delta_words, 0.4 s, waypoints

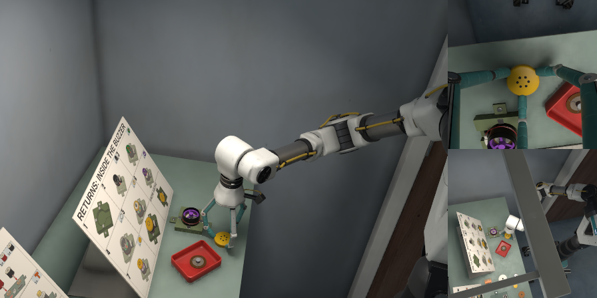R 79 936 903, 0 100 0, -70 0 -71, 47, tips 0 -28 198, 25 15 199, -27 16 199. Base. Camera 1749, 5 57 82, 100 -8 0

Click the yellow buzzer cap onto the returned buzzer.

R left 10 up 40 away 10 tipaway 1 tipleft 7 close 15t500524493i466480486m536480487 B499500500
